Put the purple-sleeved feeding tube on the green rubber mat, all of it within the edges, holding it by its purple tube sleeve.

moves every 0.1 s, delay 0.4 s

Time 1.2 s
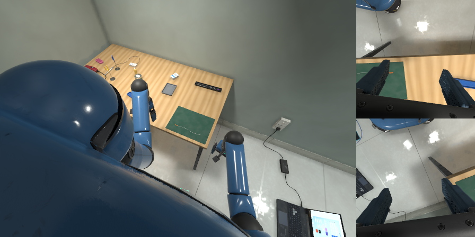C556 R559708321500600500422500563094e551649242 L453687379500600500422500563094e461651303

hold
B501499502
B504497506
B508494511
B513491517
B517489523
B521486528
B524483532
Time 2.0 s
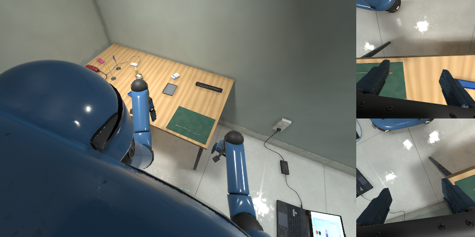C556 R559708322500600500422500563094e552649242 L454687379500600500422500563094e462651303

B527481537
B530480541
B533479545
B535477548
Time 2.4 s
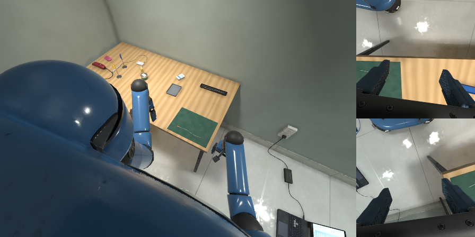C556 R559708321500600500422500563094e551649242 L454687379500600500422500563094e462651303

B537476550
B538475552
B539475553
B539474554
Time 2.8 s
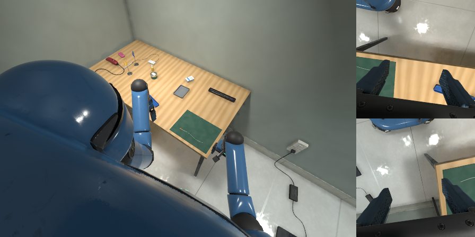C556 R559708322500600500422500563094e551649242 L454687379500600500422500563094e461651303

B539474553
B539475552
B538476551
B536476549
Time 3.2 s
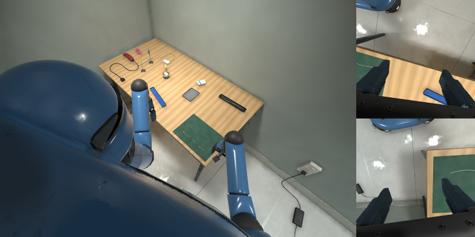C556 R559708321500600500422500563094e551649242 L453687379500600500422500563094e461651303

B534477547
B532479544
B529481540
B526483535
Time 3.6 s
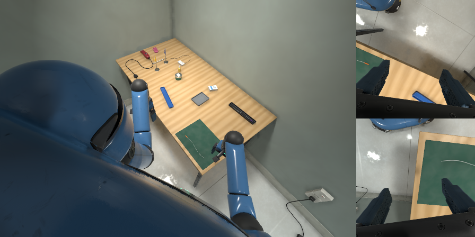C556 R559709321500600500422500563094e551649242 L453687379500600500422500563094e461651303

L499500500 B522485530
B518487526
B515489521
B511492515
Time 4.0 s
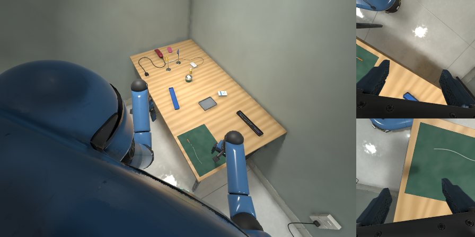C556 R559709321500600500422500563094e551649242 L453687379500600500422500563094e461651303

B506495509
B502498504
B501496506
B502490514
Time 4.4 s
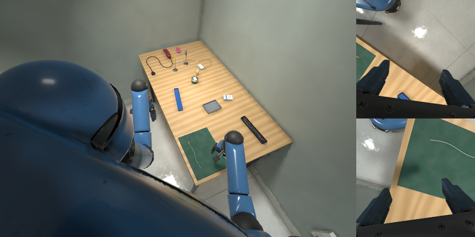C556 R558709321500600500422500563094e551649242 L453687379500600500422500563094e461651303

B504482524
B506475533
B509468543
B510461551
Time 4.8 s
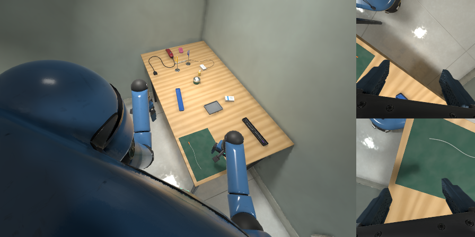C557 R559708321500600500422500563094e552649241 L454687378500600500422500563094e462651302

B511456559
B513452565
B515449570
B516446575
